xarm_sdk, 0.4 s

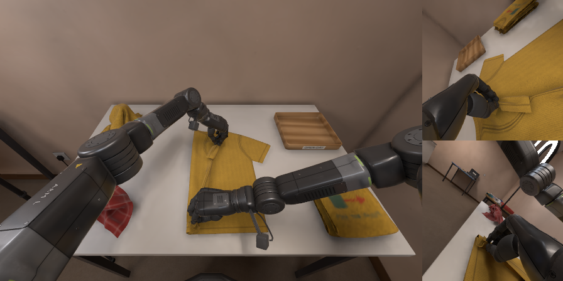R 309 46 812, 0 50 -87, 0 87 50, 0, tips 16 35 123, 22 48 125, 3 46 125, -12 47 122, -28 49 110. L 615 -27 815, 0 0 -100, -7 100 0, 0, tips 15 -40 124, 21 -53 126, 5 -51 125, -12 -47 122, -27 -49 109. Base. Head 0 42. Camera 113 -1 1346, 69 0 -72, 0 -100 0
right.set_servo_cartesian([309.1, 45.7, 812.0, 150.1, -0.2, 179.8])
right.set_gripper_position(0)
right.move_thumb(15.5, 34.9, 123.3)
right.move_index(21.7, 48.5, 125.0)
right.move_middle(3.3, 45.8, 124.8)
right.move_ring(-12.5, 47.2, 122.0)
right.move_little(-28.0, 49.1, 109.5)
left.set_servo_cartesian([614.7, -27.4, 814.5, 180.0, 0.1, -176.0])
left.set_gripper_position(0)
left.move_thumb(15.3, -40.4, 123.7)
left.move_index(20.9, -52.7, 126.2)
left.move_middle(5.1, -50.9, 125.4)
left.move_ring(-12.5, -47.2, 121.9)
left.move_little(-27.3, -48.8, 108.7)
base.move(0.0, 0.0, 0.0)
head.move(0.0, 41.9)

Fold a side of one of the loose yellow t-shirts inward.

right.set_servo_cartesian([308.9, 46.7, 811.2, 150.1, -0.3, 179.8])
right.move_thumb(20.7, 72.1, 103.3)
right.move_index(18.2, 26.1, 113.1)
right.move_middle(4.9, 35.4, 118.1)
right.move_ring(-12.5, 47.1, 122.0)
right.move_little(-27.8, 49.8, 109.5)
left.set_servo_cartesian([615.4, -26.7, 812.6, 180.0, 0.4, -176.0])
left.move_thumb(20.6, -78.5, 100.7)
left.move_index(18.9, -27.1, 112.9)
left.move_middle(5.0, -39.9, 118.3)
left.move_ring(-12.5, -47.8, 121.9)
left.move_little(-27.2, -48.9, 108.8)
base.move(0.1, 0.0, 0.0)
head.move(-0.2, 41.9)
